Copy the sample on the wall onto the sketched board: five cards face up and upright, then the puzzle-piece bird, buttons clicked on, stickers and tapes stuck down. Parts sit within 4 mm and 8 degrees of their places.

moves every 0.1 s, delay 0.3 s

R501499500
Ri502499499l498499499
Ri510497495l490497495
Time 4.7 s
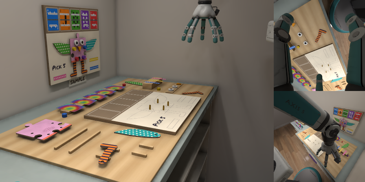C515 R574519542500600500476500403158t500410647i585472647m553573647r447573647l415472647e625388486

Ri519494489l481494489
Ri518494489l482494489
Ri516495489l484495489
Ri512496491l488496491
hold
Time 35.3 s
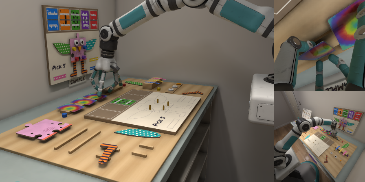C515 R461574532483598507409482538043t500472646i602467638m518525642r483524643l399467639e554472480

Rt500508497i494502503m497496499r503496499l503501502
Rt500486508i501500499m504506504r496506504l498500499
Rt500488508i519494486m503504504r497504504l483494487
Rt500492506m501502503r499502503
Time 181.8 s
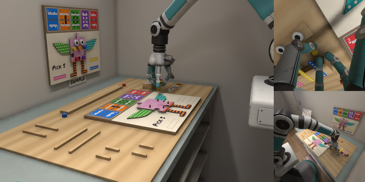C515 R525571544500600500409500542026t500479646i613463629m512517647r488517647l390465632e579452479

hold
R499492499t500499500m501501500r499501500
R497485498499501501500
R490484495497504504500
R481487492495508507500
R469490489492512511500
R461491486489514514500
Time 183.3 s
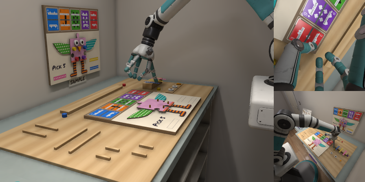C515 R497561533465592481431488571028t500478647i613463629m513518647r487518647l390465632e577453478

R502511500500500501500
R502522500
R501522500
R501516501
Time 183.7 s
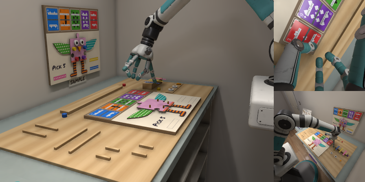C515 R496561533464591481431488572028t500478647i613463629m513518647r487518647l390465632e577453479

R505509502
R508503504
R510500505l495498495
R509498504l494498494
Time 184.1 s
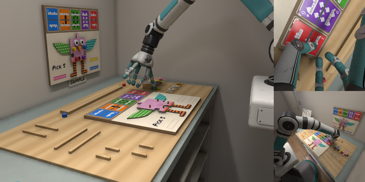C515 R497570534464591481431488572028t500478647i613463629m513518647r487518647l390465632e575456481

R504491502
R500482500l497499497
R500477499l499500499
R500478499
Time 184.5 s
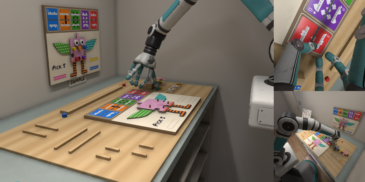C515 R500570536464591481431488572028t500478646i613463629m513518647r487518647l387464629e577455482

R500486499l501500500
Rl499499499
R501499500
hold
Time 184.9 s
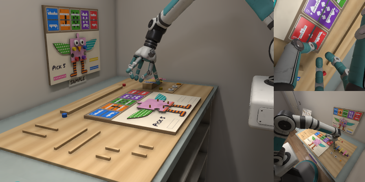C515 R500561536464591481431487572028t500478646i613463629m513518647r487518647l388464630e578452479

Rl499500499
R501499499
R504499501499505498500t500501500m499499500r501499500
R509500503498515495500
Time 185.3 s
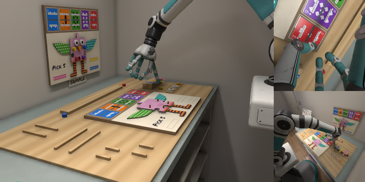C515 R500561536464591481431488572028t500478646i613463629m513518647r487518647l387463629e578452479

R514502507496525492500
R519502509493535489500
R523503511492540487500
R524503512492542486500
